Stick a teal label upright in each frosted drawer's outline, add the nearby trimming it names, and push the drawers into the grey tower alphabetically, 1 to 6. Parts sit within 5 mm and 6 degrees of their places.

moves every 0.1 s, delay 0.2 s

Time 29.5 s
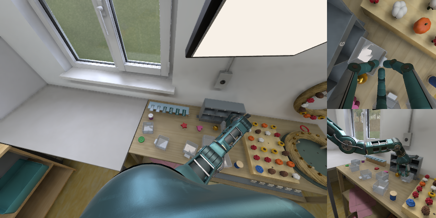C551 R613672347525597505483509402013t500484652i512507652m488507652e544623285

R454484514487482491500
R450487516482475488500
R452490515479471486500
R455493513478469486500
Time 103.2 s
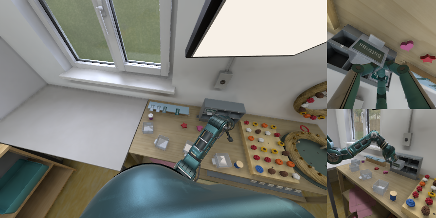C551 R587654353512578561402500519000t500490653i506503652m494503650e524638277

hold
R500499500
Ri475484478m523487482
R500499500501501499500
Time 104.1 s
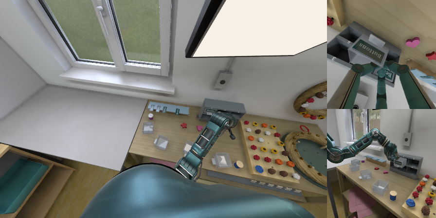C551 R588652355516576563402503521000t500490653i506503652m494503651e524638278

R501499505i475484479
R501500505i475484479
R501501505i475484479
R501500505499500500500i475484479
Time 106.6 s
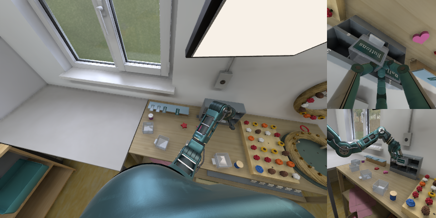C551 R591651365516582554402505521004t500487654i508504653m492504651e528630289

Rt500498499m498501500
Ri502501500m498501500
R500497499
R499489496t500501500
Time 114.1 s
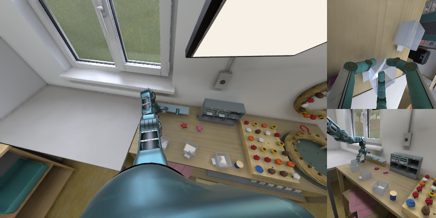C551 R483678360500583444451451428029t500477653i519511653m480511652e485613315

hold
Rt500503500i497498500m502499501
Rt500506500i495497500m503498501
Rm504498500
Rt500506500i495497500m505497500
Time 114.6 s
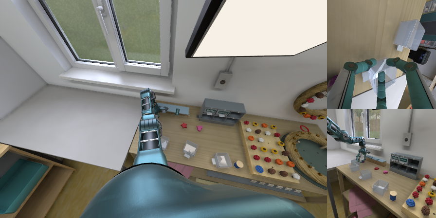C551 R483679360500583444451451428026t500479653i518510653m481511653e485613315

Rt500506500i495497500m505497500
Rt500505500i495497500m505497500
Rt500506500i495497500m505497500
Rt500506500i495497500m505497500
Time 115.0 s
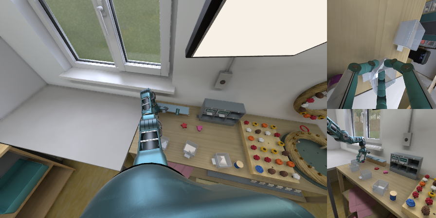C551 R483678360500583444451451428013t500487653i512507653m486508653e485613315

Rt500506500i495497500m505497500
Rt500502499i498499499m503498499
Rt500508495i489494493m511493493
Rt500515491i481489486m520489486
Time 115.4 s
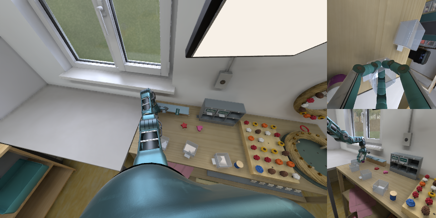C551 R483678360500583444451451428004t500491654i508505654m489506654e485613315

R501499500t500519488i476486481m525486481
R503491499i477487482
R508484498501502499500
R516484498501505499500
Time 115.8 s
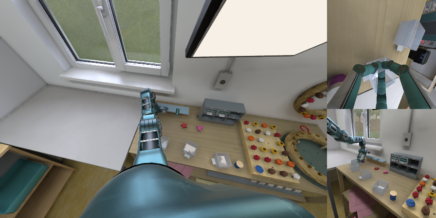C551 R483678360500583444450451428000t500493652i506503652m491505652e485614314

R523489497501507500500
R523494497502508501500
R517497497502508501500
R509499499
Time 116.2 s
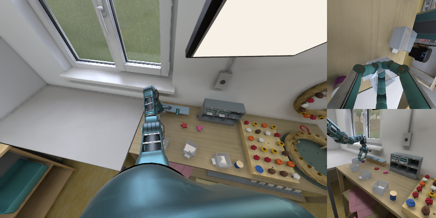C551 R489673359497584446446453431000t500493652i506503652m491505652e489617313

hold
R500500500
hold
hold
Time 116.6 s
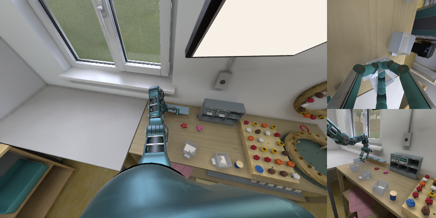C551 R493672358492585447441454434000t500493652i506503652m491505652e492619311

R500501500
Re500492500
Re501486500
Re501483500
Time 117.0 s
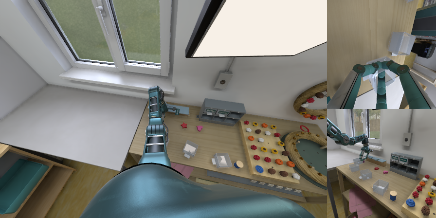C551 R493673358492585447441453434000t500493652i506503652m491505652e492618311

R500500500500501500500e501483500
Re501483501
Re500484501
R500500500e500487500
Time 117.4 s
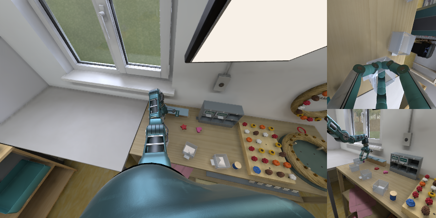C551 R493679358492585447441453434000t500493652i506503652m491505652e492619311

R500499500e500492500
Re500497500
hold
hold
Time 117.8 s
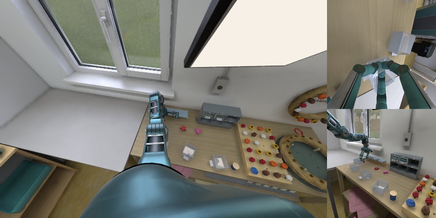C551 R493684358492585447441453434000t500493652i506503652m491505652e492618312

R507499499501505502500
R515499497503511503500
R522499495504518504500
R526499493504524504500
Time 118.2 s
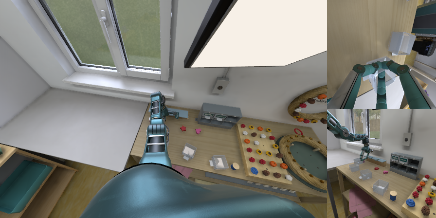C551 R496684358486585450437453438000t500493652i506503652m491505652e495620310

R529499491504530504500
R531499490504534505500
R532500489504536505500
R532500487504537504500
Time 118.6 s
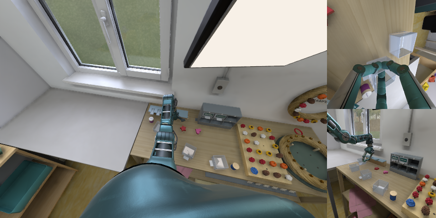C551 R507683355463587467419452466000t500493652i506503652m491505652e505627303

R532500486503537504500
R532499487503537504500i479488483
R531499488503537504500
R531499488503537504500
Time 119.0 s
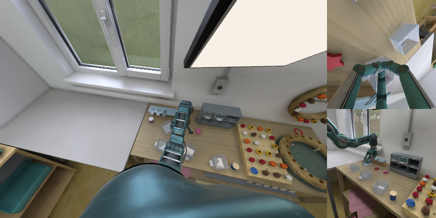C551 R521683351447585497415447509000t500494651i505503651m491505652e514633293

R531498490503537504500
R530498493504537504500
R528498495504537505500
R527499496503537506500
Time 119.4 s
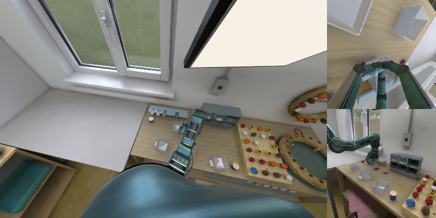C551 R534683348450581531436441549000t500494651i505503651m491505652e518638283

R527500498503537506500
R527500500502537506500
R526500501501537507500
R526499502501538507500
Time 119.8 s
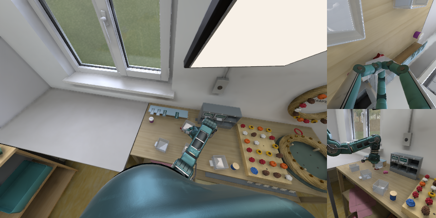C551 R546682348468575558475435571000t500494651i505503651m491505652e520640276

R527499503500538508500
R528498504499538509500
R529497505497536509500
R531498506496533509500
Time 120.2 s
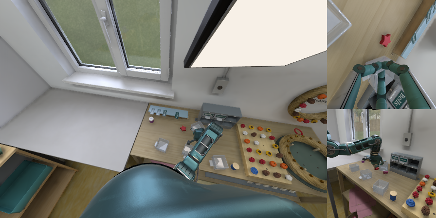C551 R559682349495573568524435572000t500494651i505503651m491505652e522640274

R534500507495527509500
R535503509494520508500
R531507510494511505500
R523510511494504503500
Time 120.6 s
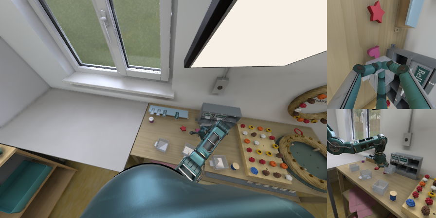C551 R571682352511578562556444560000t500494651i505503651m491505652e528636278

R513511510496500502500
R506509508498499501500
R501506504
R500501501499500500500
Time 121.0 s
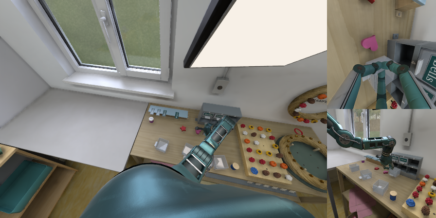C551 R580687356510582556563451561000t500494651i505503651m491505652e538625288

hold
hold
R500504504503502495500
R499507508506503491500
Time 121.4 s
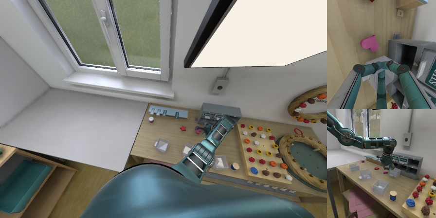C551 R580687357510583555563452561000t500494651i505503651m491505652e539624289

R499507508505502493500
R500503507503501496500
R501501504
hold
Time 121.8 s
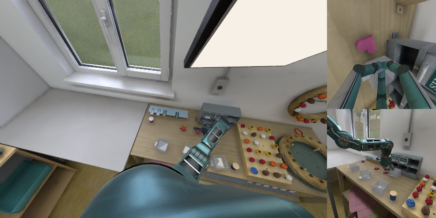C551 R580690360519578559560443556000t500494651i505503651m491505652e535628287

hold
hold
Rt500516490i479488484m523487483
Rt500510493i485492489m517490488
R500500500t500500498i498499497m506497496
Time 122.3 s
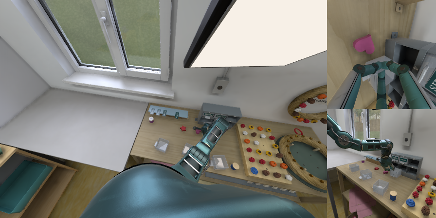C551 R580690360520578560560442556000t500494651i505503651m491505652e535628287

Rt500492501i507504501m497502500
Rt500492502i508504502m496502500
Rt500493502
hold
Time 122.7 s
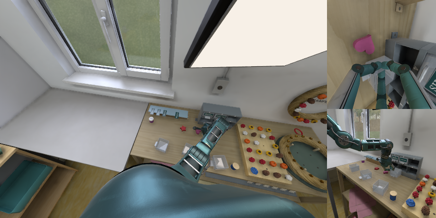C551 R580690360520578560560442556005t500490651i508505651m489507652e535628287

hold
R499499500
R499494498
R498489495
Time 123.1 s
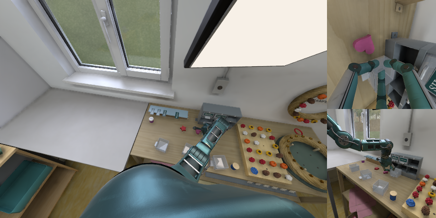C551 R580690360520578560560442556014t500485653i513508653m486508652e535628287

R495483493
R489481493
R476482499500500499500
R461487506500501497500
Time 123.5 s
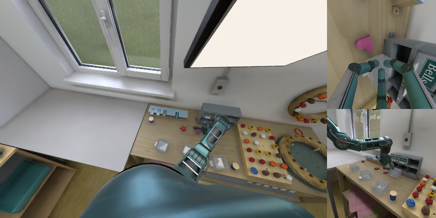C551 R578683358520578560560442556014t500485653i513508653m486508652e532631285

R448492512501502493500
R441495515502502489500
R439496516502503486500
R438496516502503484500
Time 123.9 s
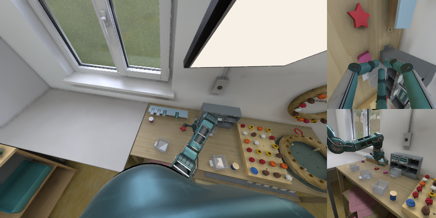C551 R561679361526576560556438554014t500485653i513508653m486508652e522636282

R439496516503503484500
R439496516503503484500
R439497516502503484500
R438497516502503484500
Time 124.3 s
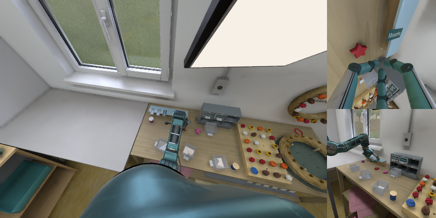C551 R532677369548563561541423549014t500485653i513508653m486508652e502642279

R439496517503503485500
R439496517503503485500
R442497515502503486500
R446497514502503487500
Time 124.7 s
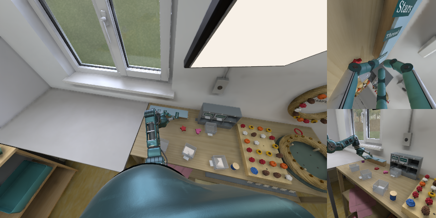C551 R507675375565548560523413544014t500485653i513508653m486508652e488639285

R453497513501502490500
R459498511501501493500
R466498509500501496500
R472498507500500498500
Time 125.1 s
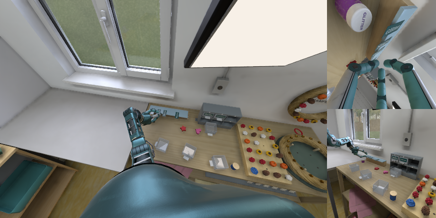C551 R488673380573536558511410541014t500485653i513508653m486508652e477632293

R479499506500500499500
R485500504
R492499502
hold
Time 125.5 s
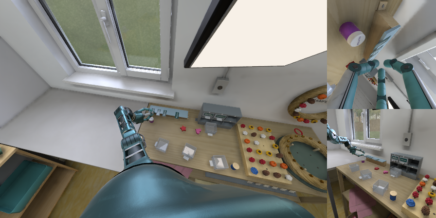C551 R477673383575533558508409541014t500485653i513508653m486508652e467623300

hold
hold
hold
hold
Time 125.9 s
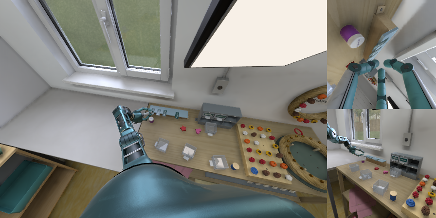C551 R476672383574533558508409541014t500485653i513508653m486508652e466621301

hold
Re500504500
R500499500e501510498
Re501516497
Re501519497
Re501521498
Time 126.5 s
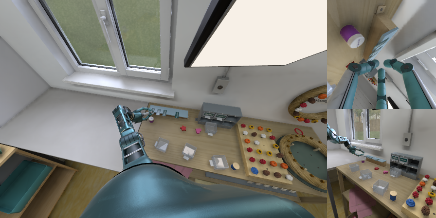C551 R476671383574533558509409541014t500485653i513508653m486508652e466621301

Re501521498
Re500521499
Re500521500
R500500500e500519500
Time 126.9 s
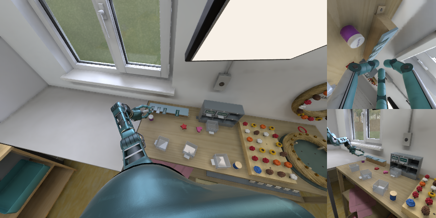C551 R476663383574533558509409541014t500485653i513508653m486508652e467624300

Re499516501
Re499513501
R500500500e499510501
Re500506501
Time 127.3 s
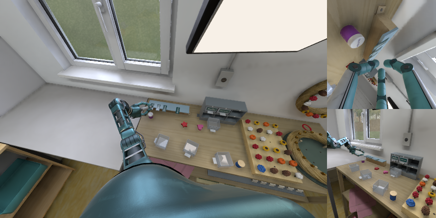C551 R476655383574533558509409541014t500484653i513508653m486508652e467624300

hold
hold
R500502501
R500506503498500500500t500494500i505503500m495503500
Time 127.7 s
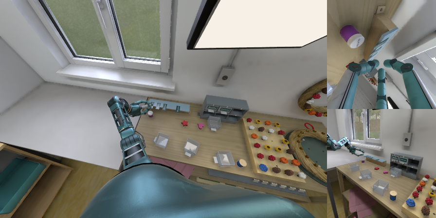C551 R476652383574533558509409541014t500485653i513508653m486508652e467623300

R501511504496500500500t500489500i510506500m490505500
R502514506495499501500t500489500
R502516507495499501500i507504500
R502513509496500501500m497502500
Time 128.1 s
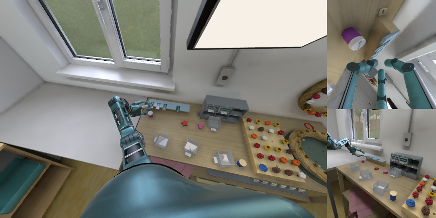C551 R476656385574535557508411544028t500477653i519511653m481511652e466620302

R502508512497500501500
R502504512
R502502509
hold
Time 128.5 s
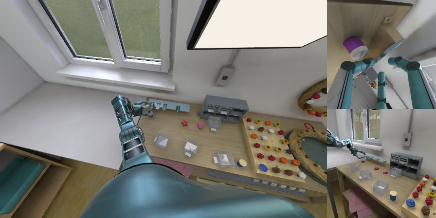C551 R477661389574539555509413549038t500473653i524514653m477514652e466614308

R500500501
hold
hold
Rt500504500i497498500m502499500
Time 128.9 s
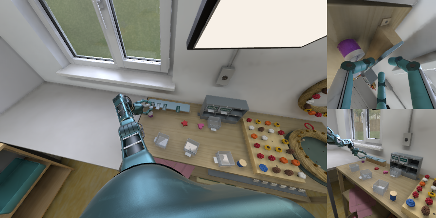C551 R477661391574539555509413549038t500473653i524514653m476514652e465612309

R500499500t500506500i495497500m504498500
R500499499
R499500498t500506500i495497500m504498500
R499501498t500506500i495497500m504497500
R500501498t500506500i495497500m504497500
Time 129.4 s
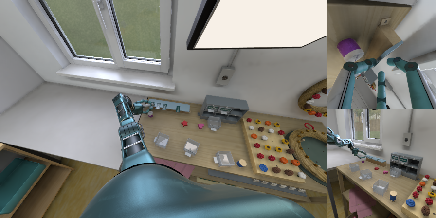C551 R477661390574539555509413549030t500478653i520512653m479512652e465613309

R500500498t500506500i495497500m504497500
R500500498t500506500i495497500m505497500
R499500498t500506500i495497500
R499500498t500506500i495497500m505497500
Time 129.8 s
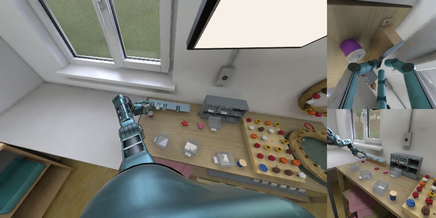C551 R477661389574539555509414549016t500485653i514508653m484509653e466614308

R499500498t500507499i494497499m505497500
Rt500506499i494497499m505497500
R500501499t500503499i497499499m502499499
R500501498t500504497i496498497m503498497
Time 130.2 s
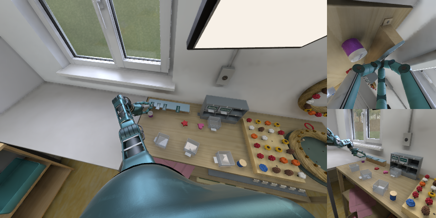C551 R477661389574539555509413549006t500491654i509505653m488507653e466615307

hold
R500500499m501499499
R500497500501500500500t500504498
R500493501503500500500
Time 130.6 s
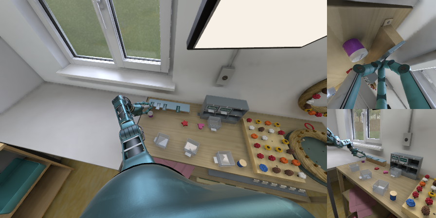C551 R477661388573539555509413549003t500491653i509505653m491505652e466615306

R501490502504500499500
R501488502504500499500
R500484501507500498500
R500482500509500498500
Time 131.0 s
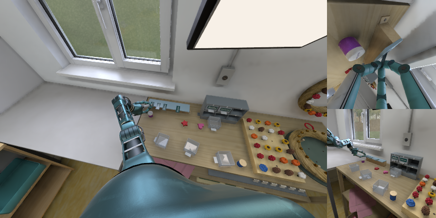C551 R477659389574537557509412546003t500491653i508505652m490506652e466616306

R500488500507500499500
R500495500
R500500500
Ri498497499
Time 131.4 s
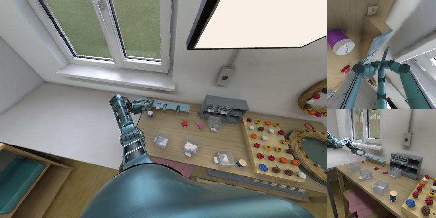C551 R477652390574530560508407537003t500491653i508505652m490506652e467620303

R501500500t500503499i498498499m500499500
R508499496t500501500i499499500
R517499491501501501500t500499500i501500500m499500500
R527499486502502502500t500499500i501501500m499501500
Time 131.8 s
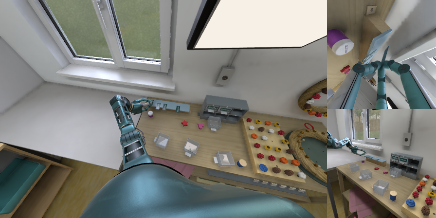C551 R477652389574530560507407536004t500491653i508505652m490506652e467621302

R534499482505504504500t500498500i502501500m498501500
R542499477509507509500t500497500i503502500m497502500
R548498474513509514500t500492500i505503500m495503500
R551499473516512517500t500491499i506503500m495503500
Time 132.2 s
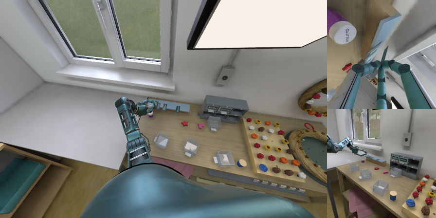C551 R487652384575530559512406533006t500490653i509505652m489506652e474628297

R552501473518514519500t500492499m497502501
R552504473519514519500t500495499
R551505473519514519500t500497499
R551506472519514520500
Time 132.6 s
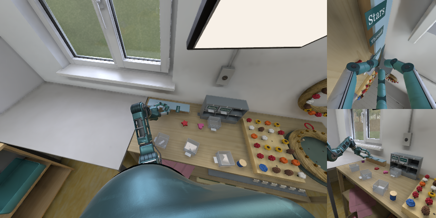C551 R508652373576537554538408508020t500481652i515508652m484509652e487639284

R551506472520514520500t500501500
R551507473520514520500
R551507473519514519500t500502501
R552507472519514519500t500502501
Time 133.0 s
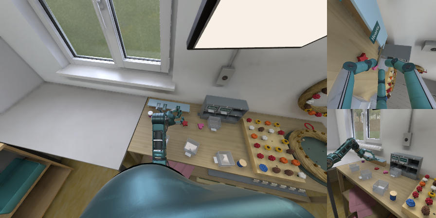C551 R533655360574546550564429470022t500478652i516509653m484509653e499647265

R551508473519514519500t500502500
R550509473519514520500t500502500
R549511473518513519500
R547513476515511516500t500501500
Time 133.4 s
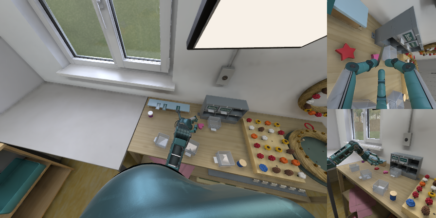C551 R555659348569553549571462440021t500481652i516509653m484509653e501648254

R543515480512508512500t500501500
R538515485508505508500
R533515489504503505500
R526515495502502503500
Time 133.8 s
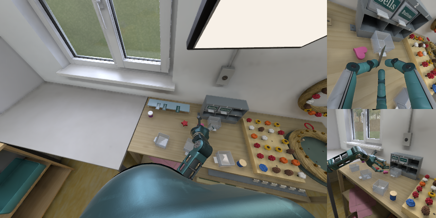C551 R575665339564558551566492425020t500482652i516509653m484509653e504648253

R520515500
R512513504500500501500
R506510506
R502506504t500499500
